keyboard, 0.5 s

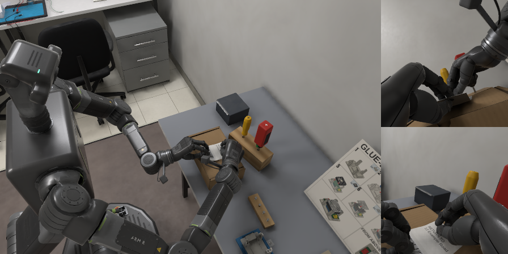R 138 938 690, -19 74 64, 53 -48 70, 0, tips 16 44 124, 24 54 125, 6 51 126, -10 41 61, -21 40 55. L 67 934 662, 88 44 16, -38 88 -29, 0, tips 15 -42 123, 25 -50 124, 7 -53 123, -10 -43 56, -22 -42 51. Base. Camera 1033, 0 76 65, 100 -1 0

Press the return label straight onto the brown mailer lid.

R> a1 f8 s1 L> a1 r1 thumb -2 22 9 index 5 -13 6 middle 2 -10 5
